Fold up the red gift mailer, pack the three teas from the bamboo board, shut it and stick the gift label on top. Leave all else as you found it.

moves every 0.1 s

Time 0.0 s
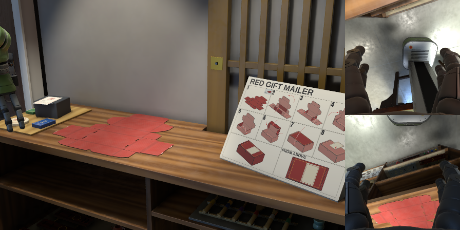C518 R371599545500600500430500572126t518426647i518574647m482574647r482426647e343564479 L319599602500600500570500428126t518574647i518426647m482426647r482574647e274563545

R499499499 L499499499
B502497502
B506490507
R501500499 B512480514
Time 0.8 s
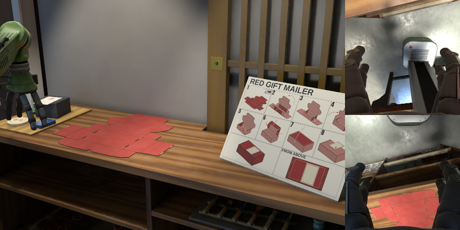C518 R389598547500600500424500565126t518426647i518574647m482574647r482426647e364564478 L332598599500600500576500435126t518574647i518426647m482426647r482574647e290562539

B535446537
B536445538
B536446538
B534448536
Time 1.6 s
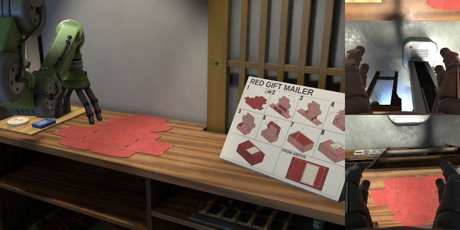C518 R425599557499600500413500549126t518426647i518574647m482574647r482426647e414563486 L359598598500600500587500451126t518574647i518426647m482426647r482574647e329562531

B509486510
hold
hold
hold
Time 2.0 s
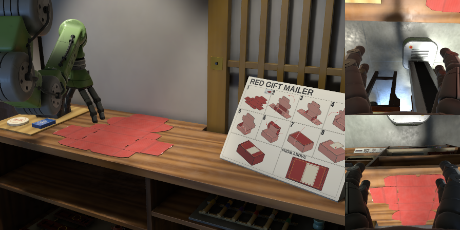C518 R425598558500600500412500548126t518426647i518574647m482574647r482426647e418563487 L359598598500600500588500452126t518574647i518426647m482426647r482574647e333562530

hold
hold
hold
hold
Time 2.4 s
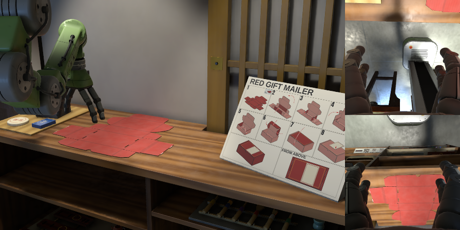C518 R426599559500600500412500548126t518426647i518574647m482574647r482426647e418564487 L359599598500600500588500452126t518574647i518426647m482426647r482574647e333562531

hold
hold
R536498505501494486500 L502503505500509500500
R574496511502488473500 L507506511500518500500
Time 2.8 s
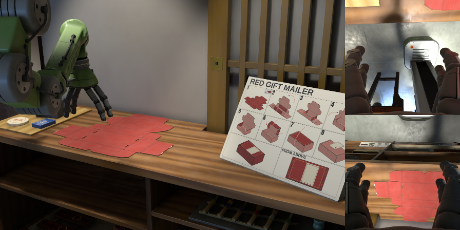C518 R436598560513599501410511542126t518426647i518574647m482574647r482426647e418564488 L360599600500600500583500445126t518574647i518426647m482426647r482574647e333563532

R588489512501486468500 L509507514501521500500
R587482511500486467500 L509506513501521500500
R583473510498486466500 L508504511501521500500
R577466509496486465500 L506502508500521500500
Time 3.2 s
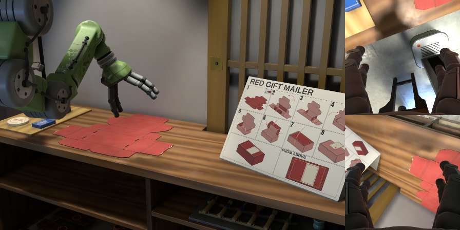C518 R474589566555583507418553523126t518426647i518574647m482574647r482426647e421568492 L364602605500600500562500421126t518574647i518426647m482426647r482574647e336566538

R570459508494486465500e505506506 L505501506500521499500e504501508
R564454509493486465500e505504504 L506501506501521499500e503498506
R557450510491486465500 L505501505501521500500e503498504
R550448511490486466500e502504502 L505501504501521500500e503499505
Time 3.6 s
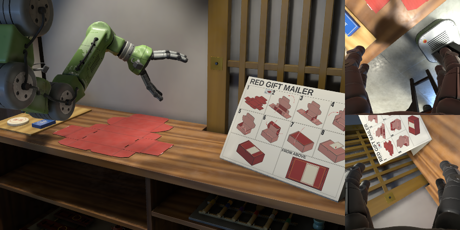C518 R502569570586549513451587500126t518426647i518574647m482574647r482426647e423569495 L366603608500600501534500406126t518574647i518426647m482426647r482574647e337566541

R541445513489486466500e505504502 L505501503500521500500e503499505
R533443515487486466500e505505502 L504500502500521500500e502498504
R524443517486487466500e503503501 L503500501500521500500e502499503
R516444519485487466500 L503499500501521500500
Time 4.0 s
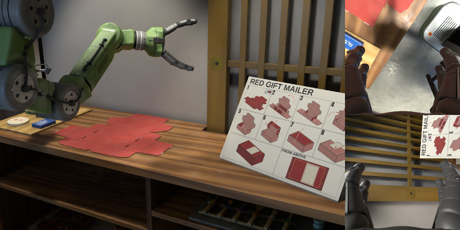C518 R515544578596508526498597476126t518426647i518574647m482574647r482426647e426570497 L368603609500600500503500400126t518574647i518426647m482426647r482574647e338565542

R506447521484487466500 L503499499501521500500
R499451523483487466500 L503499499500521500500e501499502
R490455526482487467500e504505502 L503500499500521500500e501496501
R483460528482487467500e504503501 L503500498500521500500
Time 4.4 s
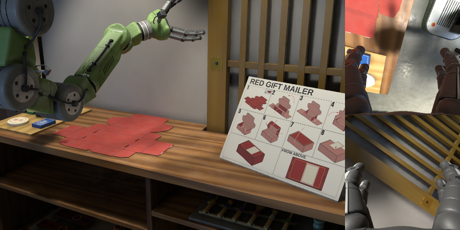C518 R514523589585473545547577456126t518426647i518574647m482574647r482426647e428571498 L369603609500600501471501404126t518574647i518426647m482426647r482574647e339565542

R474467530482486467500e503501499 L502500497500521500500
R469473529483487469500 L502499498500520500500
R478485518489492480500 L501500498500512500500
R491494506496496492500 L500499499
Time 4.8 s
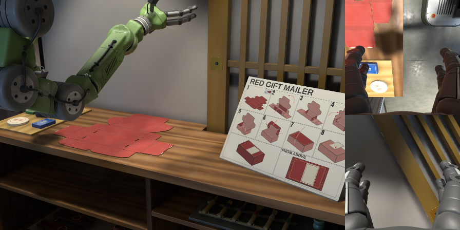C518 R504514600565457562575546452126t518426647i518574647m482574647r482426647e429570498 L370603609501600501450501413126t518574647i518426647m482426647r482574647e339566542

hold
hold
hold
R499499499
R499498499 L499499499
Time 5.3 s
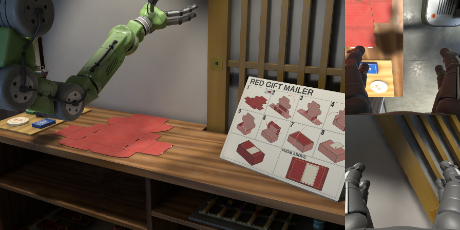C518 R504514600564457563576545453126t518426647i518574647m482574647r482426647e429570498 L370603609501600501450501413126t518574647i518426647m482426647r482574647e339566542

R498498498 L499499498
hold
R499499498
hold
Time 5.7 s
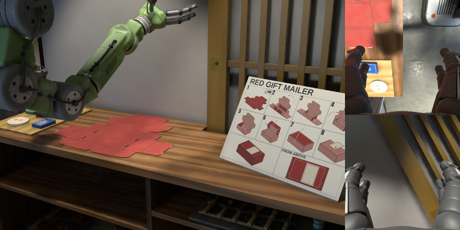C518 R503513600564457563576545453126t518426647i518574647m482574647r482426647e428570498 L370603609501600501450501413126t518574647i518426647m482426647r482574647e339566542

hold
R480493511494495488500 L505503503500505499500
R460487522489489475500 L511507507500509497500e504500507
R451491526485489467500 L515509510501512497500e505499509
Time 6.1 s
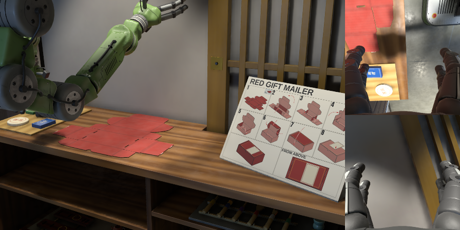C518 R492510606547451573588521457126t518426647i518574647m482574647r482426647e428570498 L373605611503600500443502418126t518574647i518426647m482426647r482574647e340566544

R450498525482491463500 L516509512501515496500e506502511
R451508524480493460500 L519510513501517496500
R453516523479495458500 L522510515502518495500
R457529523478496456500 L524510517503519495500
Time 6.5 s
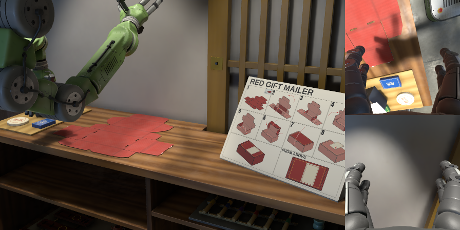C518 R471515617513458590584457467126t518426647i518574647m482574647r482426647e429571498 L382610617509600500424507435126t518574647i518426647m482426647r482574647e343568550

R461538522477496454500e503498505 L525509519504520495500e506504510
R468549520476496452500 L526508520505521495500
R475557517476495452500 L526507521506521495500
R484566514475494453500 L527506522507522495500
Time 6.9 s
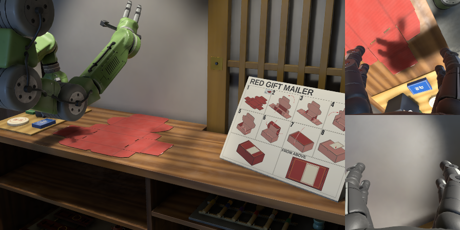C518 R458538626489491599534406495126t518426647i518574647m482574647r482426647e430571500 L394614627516599503409516462126t518574647i518426647m482426647r482574647e348569557

R491569511475493454500 L528504523507522495500
R499572508474492455500 L528502524508522496500
R506573504473490458500 L527501524509522496500
R512571500472489462500e508490519 L526499523510521496500
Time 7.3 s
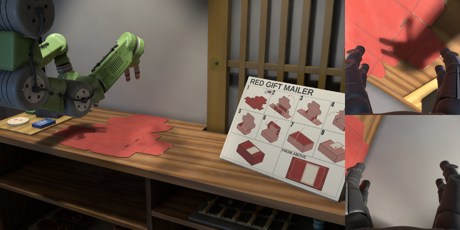C518 R458571629486537592469410532126t518426647i518574647m482574647r482426647e432570505 L406615638523597507403523496126t518574647i518426647m482426647r482574647e354569566

R516568497472487465500 L525497522510520497500
R518562495472486469500 L524496520510519498500
R519557494472486473500 L523495519510519498500
R518549495473486478500 L520495518510517498500
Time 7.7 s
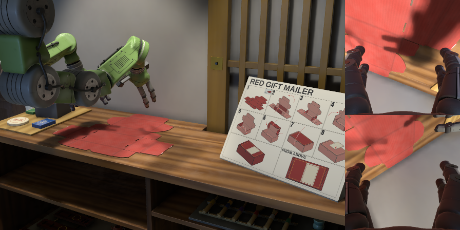C518 R467599627494575566428451549126t518426647i518574647m482574647r482426647e436566515 L417614647528595513407524527126t518574647i518426647m482426647r482574647e359566572

R516540497474486483500 L518494517509515498500
R512529502476488489500 L515494513508513499500
R507519505479490493500 L512494511507511500500
R502508503487494496500 L507496506505506500500
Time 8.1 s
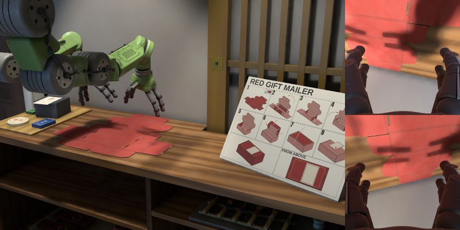C518 R472612628497593538414478546126t518426647i518574647m482574647r482426647e442556532 L423612653532593517413521545126t518574647i518426647m482426647r482574647e362563576

L502497501502502499500
hold
hold
R499499499
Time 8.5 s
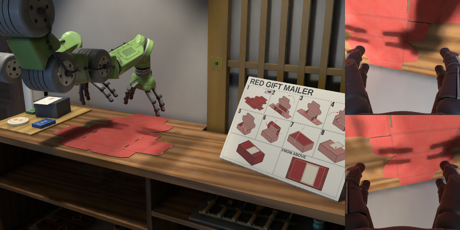C518 R471612627498593536414480546126t518426647i518574647m482574647r482426647e442554534 L423611653532593518414521546126t518574647i518426647m482426647r482574647e362563576

hold
R501510500 L501510499
R502527498 L502527498
R503539497 L502540497
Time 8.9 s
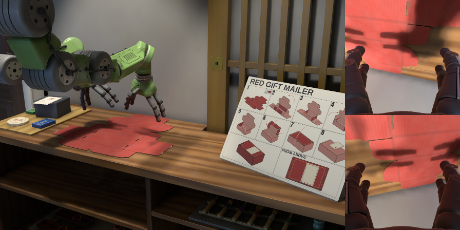C518 R472620627497593536414480546126t518426647i518574647m482574647r482426647e442556534 L424619653532593517414521546126t518574647i518426647m482426647r482574647e363564576

R503542496 L503542497
R502535497 L502535498501500500500
R501524497 L500523498
R500514499 L499514498
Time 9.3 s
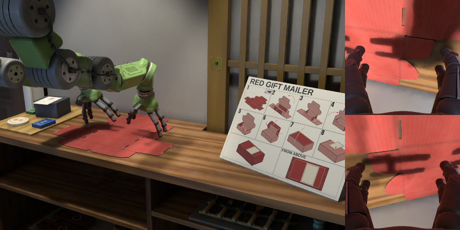C518 R473633627497593536414480546126t518426647i518574647m482574647r482426647e443560535 L425633653532593518414521546126t518574647i518426647m482426647r482574647e363567576

R499511498 L499511498
R499508498 L499508499
L500503499
hold
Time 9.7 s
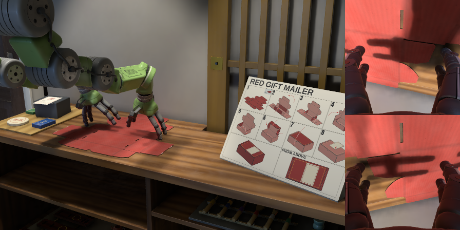C518 R473636627498593536414480546126t518426647i518574647m482574647r482426647e443560535 L425635652532593518414520546126t518574646i518426647m482426647r482574647e363567576

hold
hold
R496502498 L500502496
R493502498 L501502493
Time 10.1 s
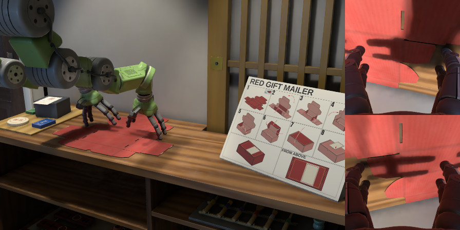C518 R472636627498593536414481546126t518425646i518574647m482574647r482426647e443560535 L425635652531593519414520546126t518576646i518426647m482426647r482574647e363568576

R491502495 L500502490
R490501492 L498501488t501497501
R490501488t501503501 L495501485e494512490
R490501485t502503501 L493501483t502497501e492515487
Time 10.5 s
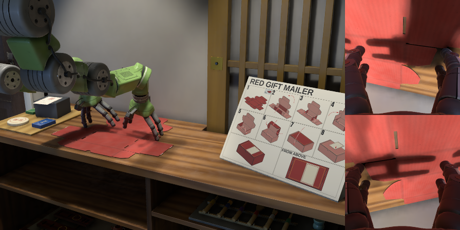C518 R469636624499593536413481546126t518425646i518574647m482574647r482426647e440563532 L424636647531593519414520546126t518575646i518426647m482426647r482574647e362571572

R488501482t502503501 L490501480t502497501e490516485
R486502479 L488502478
R486502476 L487502476
R485502475t501502501 L486502474499499499500t501498501
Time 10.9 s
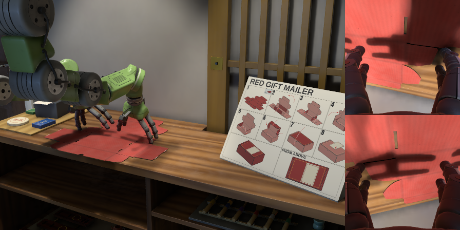C518 R464636615499593536413481546126t519426646i518574647m482574647r482426647e436568522 L419635639532593519414520547126t518573647i518426647m482426647r482574647e357578564

R485502475500499502500 L485502474
R485502475 L485502474t501499501
R485502475 L486502475
R485503475 L486502475
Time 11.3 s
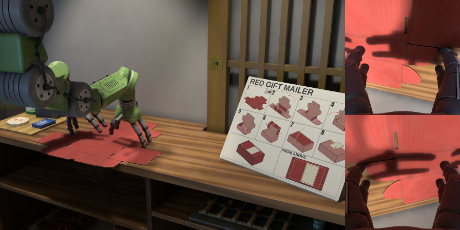C518 R458636605498593537413480545126t518426647i518574647m482574647r482426647e431573512 L413635628532593519414520546126t518574647i518426647m482426647r482574647e351584554

R487503477 L487503477
R488503479 L488503479
R489503482 L489502482
R490502485 L491502484
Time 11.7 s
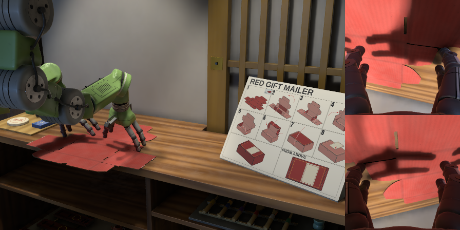C518 R454636598498593536413480545126t518426647i518574647m482574647r482426647e427575504 L409635621531593519413520546126t518573647i518426647m482426647r482574647e346586546

R494502490 L495502490499499499500t501500500
L498502495
hold
Lt502500499
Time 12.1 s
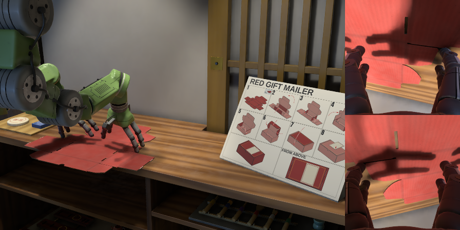C518 R453636596498593536413480545126t518427647i518574647m482574647r482426647e427575501 L408635619531593519413520546126t518574647i518426647m482426647r482574647e344587544

R498500498t501503500i500497500m500497500r500503500 L499501498
R498489498t500508500i500492500m500492500r500508500 L499493498
R497476497t500512500i500488500m500488500r500512500 L499484498
R489475491500500499500t500510500i500489500m500489500r500511500 L499479500t499500500
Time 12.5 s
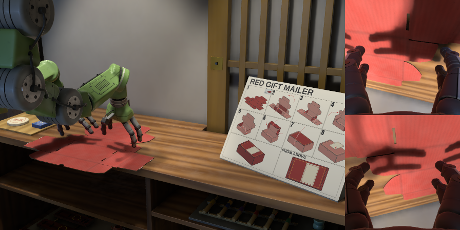C518 R452629595497593536413480545111t519437647i518563647m482563647r482437647e426574501 L408631619532593519413520545126t520574646i518426647m482426647r482574647e344587544

R478485481498499497500t500507500i500489500m500489500r500511500 L498479503500501499500
R469495471497500496500t500505500i500489500m500489500r500511500 L496483508501502497500
R463502466496500495500t500505500i500489500m500489500r500511500 L493488514502503496500
R459506463496499494500t500506500i500489500m500489500r500511500 L491494521504505494500
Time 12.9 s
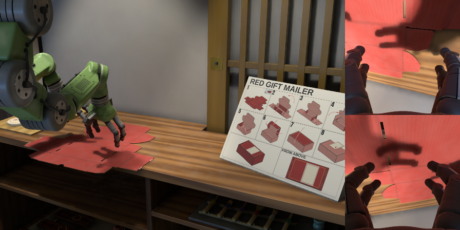C518 R439628583504595532412488546090t519444647i518550647m482550647r482450647e420574489 L406625624537591520416523549126t519574646i518426647m482426647r482574647e344585546

R459506463496499494500t500507500i500489500m500489500r500511500 L489498526505507493500
R459505463496500494500t500508500i500489500m500489500r500511500 L488500528505507492500
R461506465496500495500t500509500i500488500m500488500r500511500 L488500529506507491500
R470513472497499496500t500509500i500495500m500495500r500505500 L487500530506507491500
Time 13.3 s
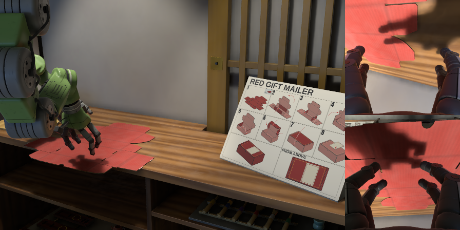C518 R422630568512595528411498546067t519455647i518537647m482537647r482463647e417574474 L401625636550584521425529560126t519574646i518426647m482426647r482574647e342585551

R480519481498499498500t500509500i500495500m500495500r500505500 L487500529506507492500
R490522490498500499500t500509500i500497500m500497500r500504500 L488500529506507492500
R497521496t500503499i500493499m500493499r500506499 L488501529506507491500
R499518498t500514497i500476494m500476494r500524494 L487500530506507491500
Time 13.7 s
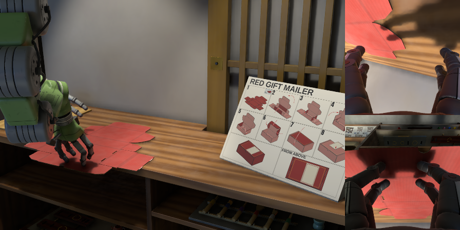C518 R419640564514596526411501545052t519463647i518532646m482531646r482468646e418575471 L396625649563575522437533570126t519574646i518426647m482426647r482574647e339584560

R499514499t500504500i500499500m500500499r500500499 L488500528506507492500
R500509499i500506501m500506501r500494501 L492499516504504495500
Rt500496501 L497499504
Rr500495501
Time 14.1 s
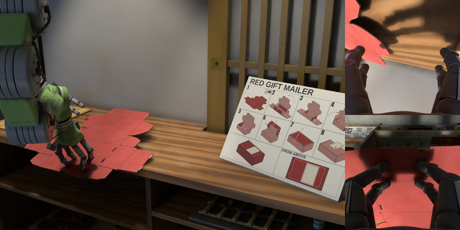C518 R419643564514596526411501545048t519467647i518531646m482532646r482468646e418576471 L394625656568570521442533575126t519574646i518426647m482426647r482574647e338582566

R500499498t500499500i500504500
hold
Ri500503500
Ri500502501 L501500500
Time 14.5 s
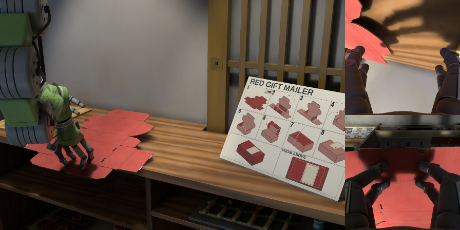C518 R419643564514596526411500545051t519466647i518534646m482533647r482467647e418576471 L394625656568570522442533575126t519574646i518426647m482426647r482574647e338582566

R500501500
hold
hold
hold
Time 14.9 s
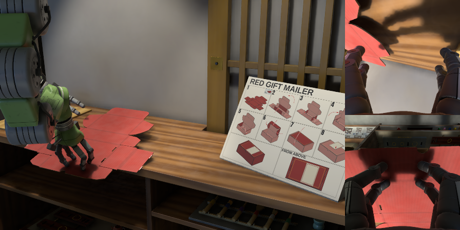C518 R419643564514596526411500545052t519466647i518534647m482533647r482467647e418576472 L394625656568570522442533575126t519574646i518426647m482426647r482574647e338582566

Lt500494503i500503502m500503502r500497502
Ri500499500 Lt500472510i500516506m500516506r500484506
Lt500440509i500538510m500538510r500462510
Lt500416495i500550508m500550508r500450508
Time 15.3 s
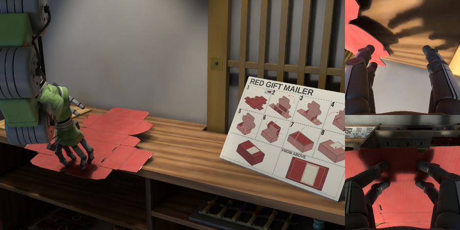C518 R419643564514596526411500545052t519466647i518534647m482533647r482467647e418576472 L394625656568570522442533575065t519530657i518449655m482449655r482551655e338582566

Lt500414474i500547503m500547503r500453503
Li500529500m500529500r500471500
Lt500473482i500514499
Ri500498499 Lt499486491i500511499m500506499r500494499
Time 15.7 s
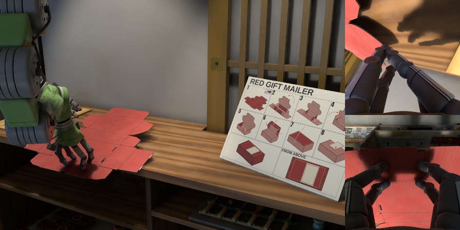C518 R419643564513596526411500545052t519466647i518534647m482533647r482467647e418576472 L394625656568570522442533575000t519476643i518467658m482485656r482515656e338582566

Lt496495496i500525491m500513491r500487491
Lt489509501i500526475m500508476r500492476
Lt485520502i500520458m500503460r500497460
Lt486522502i500515457m500495461r500505461
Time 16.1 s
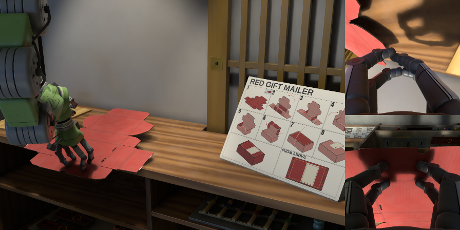C518 R419643564514596526411500545050t519467647i518532646m482533647r482467647e418576472 L394625656568570522442533575000t505490645i518487630m482494627r482506627e338582566

Lt494513501m500496477r500504477
Rt500501500 Lt496507500i500497492m500497492r500503492
Ri500500501 Li500499497m500497496r500502496
Lt499502500i500500498m500498496
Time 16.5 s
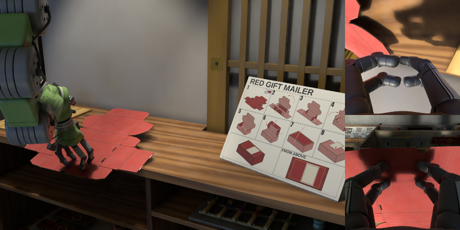C518 R419643564514596526411501545049t519467647i518532646m482533647r482467647e418576472 L394625656568570522442533575000t500501646i518488611m482489610r482510610e338582566

L507510496499500495500t500501501m500499497r500501497
L520529492496499486500t500500501
L527535488495499485500i500500499
Ri500501500 L528524486497499491500t500499500i500501499
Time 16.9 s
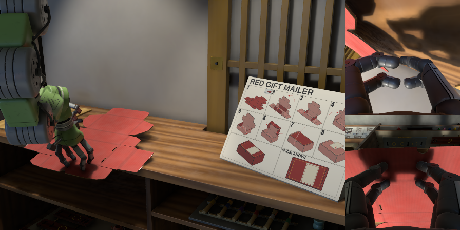C518 R419643564514596526411500545049t519467647i518532647m482533647r482467647e418576471 L403636652578560519448546572000t500501647i518488609m482489608r482511608e338583566

L527511486
L525504486
R502493498499500501500 L518500491
R504482499496500502500 L508499496
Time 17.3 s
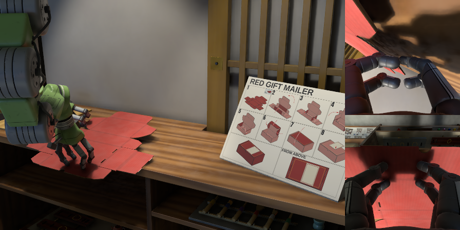C518 R419641564513596524411500545050t519467647i518533647m482533647r482467647e418576472 L412638648579559519448546572000t500500647i518489608m482489608r482511608e342584564

R507476505494500503500 L501499498
R512478513493501504500 L499498499
R518485523492501504500 L500498500
R526492534491500504500 L500498500
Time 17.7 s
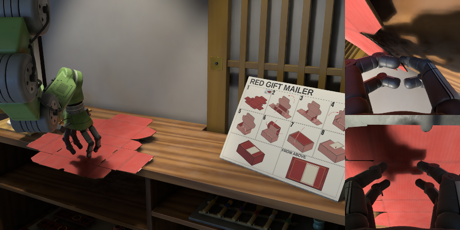C518 R425633571507599514411500546050t519467647i518533647m482533647r482467647e417573482 L412637648579559519448546572000t500500647i518489608m482489608r482511608e342585564

R531496541491500504500 L500498499
R531497542491500505500 L500498499
R524500533493500504500
R514506518 L500498499
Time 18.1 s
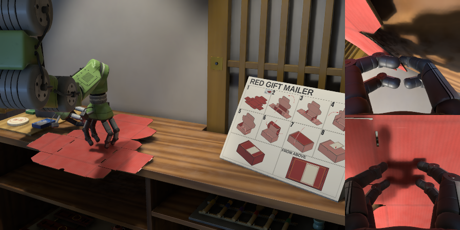C518 R437634587500600501411500546050t519467647i518533647m482533647r482467647e422568508 L412637649579559519448546572000t500500647i518489608m482489608r482511608e342585563

R505513505500500500500 L500497498
R501516499 L500496498
R499517498 L500497498
R500518499 L500497499t500499500
